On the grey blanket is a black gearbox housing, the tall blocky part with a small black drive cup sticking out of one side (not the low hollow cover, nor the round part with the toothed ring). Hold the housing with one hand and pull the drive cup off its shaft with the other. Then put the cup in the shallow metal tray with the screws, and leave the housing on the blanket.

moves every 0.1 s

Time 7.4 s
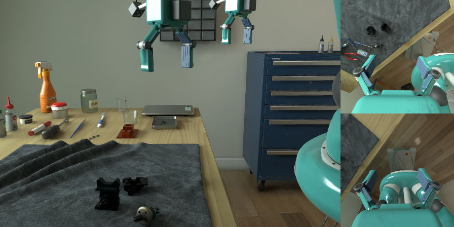C514 R549506482500600500571500570096e621454480 L500516403500600500571500570096e565447375

R500499500 L500499500500500500466
L497504497500503500500
L492512494500508500500
L487519491500512500500
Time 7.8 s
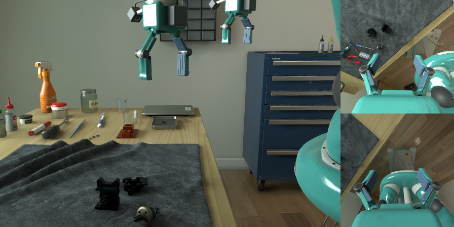C514 R549506482500600500571500570096e621454480 L498520401500600500577500564077e564447376

L483524489501516500500
L481527487501517500500
L481528487500518501500
L481528487500518501500
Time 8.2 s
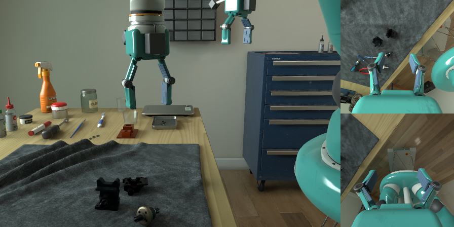C514 R549506482500600500571500570096e621454480 L490531396500600501589499546062e556450377

L481528487500518501500
L480528487500518501500
L480527487500518501500
L481527487500518500500
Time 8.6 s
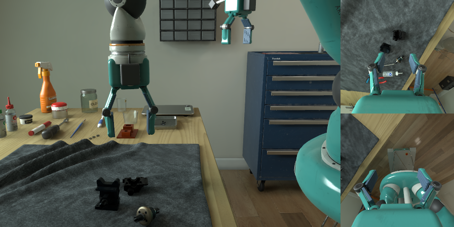C514 R549506482500600500571500570096e621454480 L481545390500600501599500517062e546456377

L481527487500517500500
L482526488501516501500
L484524489501515501500
L487519491500513501500
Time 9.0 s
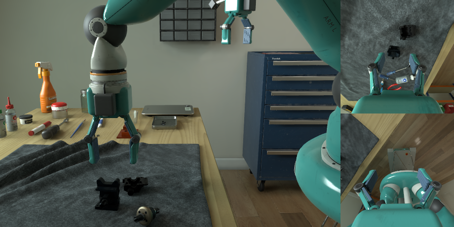C514 R549506482500600500571500570096e621454480 L473556385501600502600500494062e537463377

L490514493500510501500
L494507496500506500500
L498502498
hold
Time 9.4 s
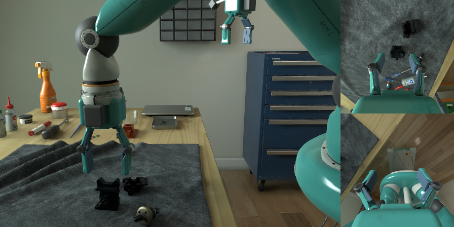C514 R549506482500600500571500570096e621454480 L471559384501600502599499486062e533466376

hold
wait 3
L500497500
hold
hold
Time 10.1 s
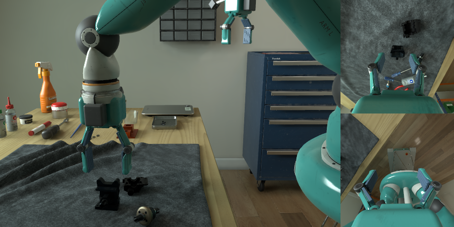C514 R549506482500600500571500570096e621454480 L471559384501600502599500486062e534466376

hold
L501511499
L501523499
L501527499
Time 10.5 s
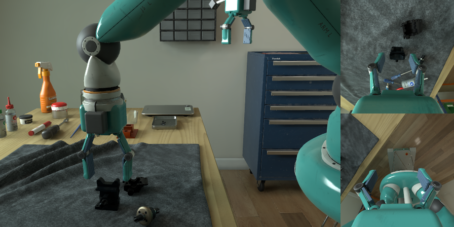C514 R549506482500600500571500570096e621454480 L471564384501600502599500486062e532468376

L501522500
L501516500
L501511500
L500505500
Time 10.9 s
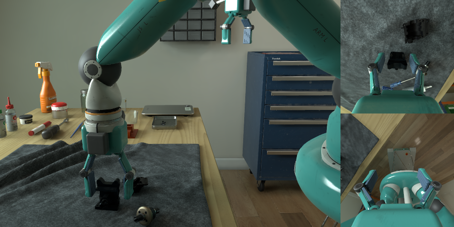C514 R549506482500600500571500570096e621454480 L471572384501600502599500486062e529471376

L500501500
hold
L501499499500500501460
L500499499500500501460
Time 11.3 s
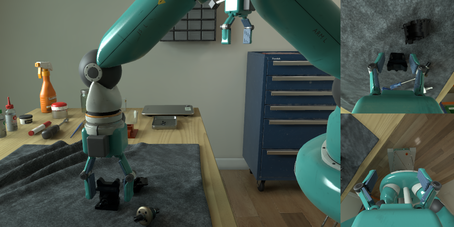C514 R549506482500600500571500570096e621454480 L471573384501600502599500486062e529472376

L500498500500500500460
L500498500500500500460
L501499500500500500460
L501499500500500500460
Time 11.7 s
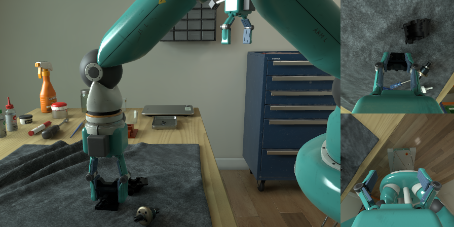C514 R549506482500600500571500570096e621454480 L471572384500600502599500486039e529471376

hold
hold
hold
hold
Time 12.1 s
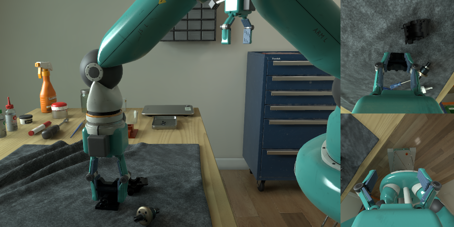C514 R549506482500600500571500570096e621454480 L471572384500600502599500486039e529471376

R496503496496502502460 L501488501499499499500
R491509493492503505460 L501477504498497499500
R487514491489504507460 L502469510497494499500
R485516489488505508460 L505467516495491499500
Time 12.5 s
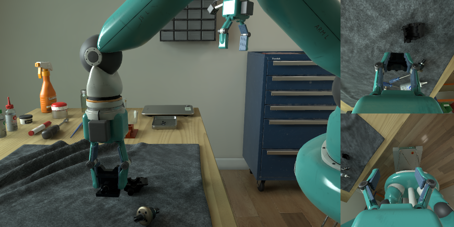C514 R546510480494599490574511567079e621454482 L472565386501600500600499491039e532468377

R483517488486506509460 L508471523493489498500
R483517488485506510460 L510479530493488497500
R482517489486506509500 L511488535493488497500
R482517488486506509500 L512495538493487497500
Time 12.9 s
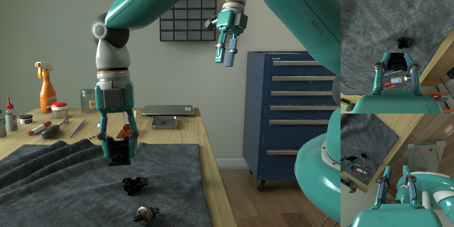C514 R538518474480594471576533555025e621455486 L476556398506599490600495508039e533465384

R482518487485506509500 L512498539493487497500
R483517488485506510500 L512499539493487497500
R483517488486506510500 L513499539493487498500
R482517488486506509500 L512498539493487498500
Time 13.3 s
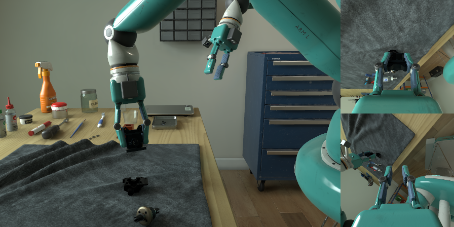C514 R530526469465582455575554539026e620457490 L481556415512597480596494528039e530467395

R482517488486506509500 L512498539493487497500
R482516488485506510500 L513499539493487497500
R483516488485506510500 L513499539493487497500
R483516489486506509500 L513498539493487498500
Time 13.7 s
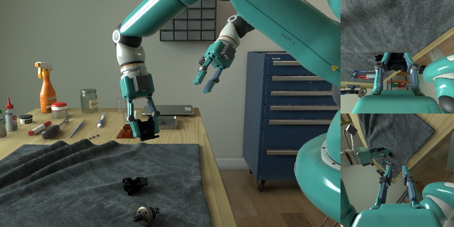C514 R523533464450565442569570519026e615462493 L486555432521594473588494547039e527473408

R483517489486506509500 L512498540493487498500
R483517488486506509500 L512498539493488497500
R483516489486506510500 L512498537493488497500
R484515489486506509500 L511498533494489498500
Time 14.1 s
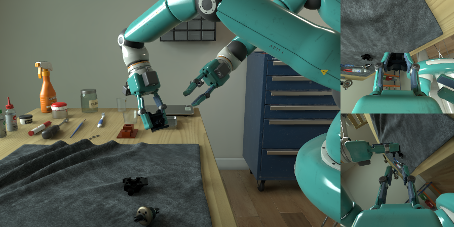C514 R515541459438545436561580498026e608470495 L491555449530590467578497563039e525482422

R486512491488506508500 L509499527495491498500
R489509493491505507500 L508499521496493498500
R492506495493503505500 L506498516497495499500
R494504496495502503500 L504498511498496500500
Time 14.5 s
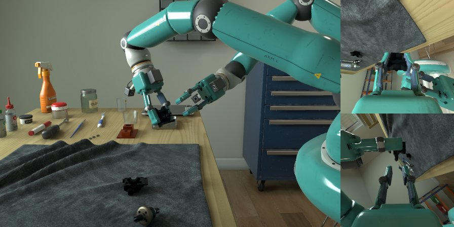C514 R510546456430530435552583482026e601478496 L494555459535587465570500571039e525490431

R497501498497501502500 L503499506
hold
hold
hold
hold
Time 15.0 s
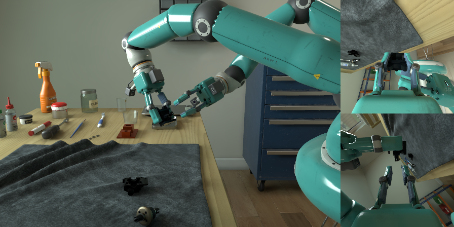C514 R509547456429527435551584479026e600479496 L495555461536587465569500572039e525492432

hold
R501498499
R501497498
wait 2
L500498500
hold
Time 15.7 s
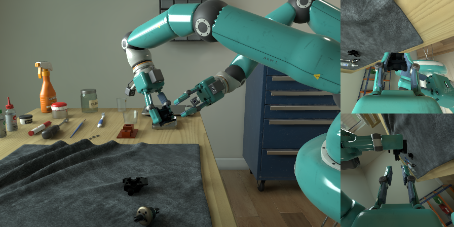C514 R509547456429527435551584479026e600479496 L495555461536587465569500572039e525492432

R498501500
R492505500
R488507499
R489506499
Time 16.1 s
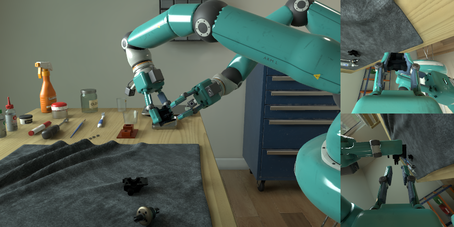C514 R506549455429527434551584479026e598482495 L494555461536587465569500572039e525492432

R492504499
R494502500
hold
R499499500
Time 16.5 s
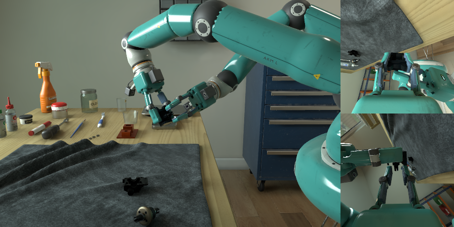C514 R503551455429527434551584479026e596484495 L494555461536587465569500572039e525492432

hold
R501498499500501500474
hold
hold
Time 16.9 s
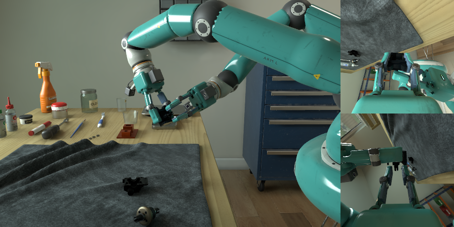C514 R503551455429527435551584479024e596484495 L494555461536587465569500572039e525492432

R500499500
hold
hold
hold
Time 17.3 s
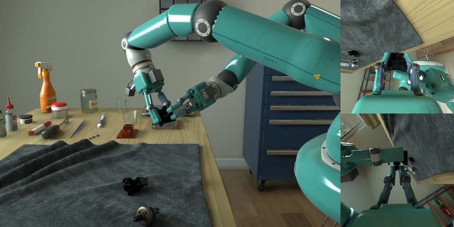C514 R503550455429526435550584479009e596484495 L494555461536587466569500572039e525492432

hold
hold
hold
R502498498
R504497497
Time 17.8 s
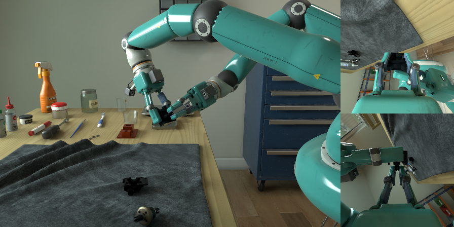C514 R503550455428526435550584479009e596484495 L495555461536587465569500572039e525492432

R506495495
R507494493 L500498500500500500500
R508493492
R508492492
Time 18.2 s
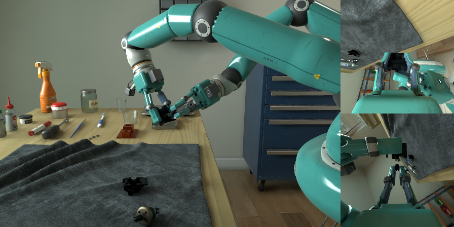C514 R506549453429527435551584479009e598481494 L494555461536586465569500572039e525492432

hold
R502497498
hold
hold
R505497508499502498500 L496498485503504501500
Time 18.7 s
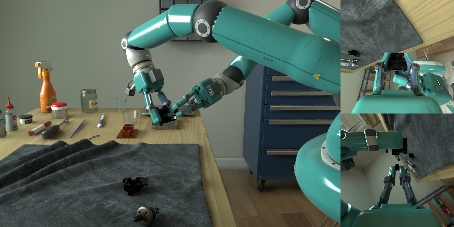C514 R507547452429527435551584479008e598480493 L494555461536586465569500572039e525492432

R507496518497504494500 L491498470506509502500
R504497529495507490500 L488497459508513502500
R498502537494509488500 L486497454509515503500
R494504543493510487500 L485498451509516504500
